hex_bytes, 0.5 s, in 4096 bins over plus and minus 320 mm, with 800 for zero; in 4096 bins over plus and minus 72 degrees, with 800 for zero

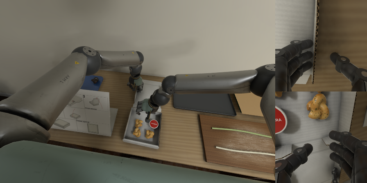R 37 654 315, -28 95 16, -94 -31 16, 30, tips 0 -24 145, 23 23 147, 0 23 147, -23 23 147. L -18 709 533, -2 100 8, -98 -4 18, 30, tips 0 25 145, 23 -23 146, 0 -22 146, -23 -23 147. Base. Head 9 54. Camera 746, 0 82 58, 100 0 0

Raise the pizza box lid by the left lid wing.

80B7A98CD8037FC81CE4880083B7FF8007C38008007CB8008007D07FF7EA7C27FF80280081CDF78007CF7FE8008277FF800830803800833800800800800800800
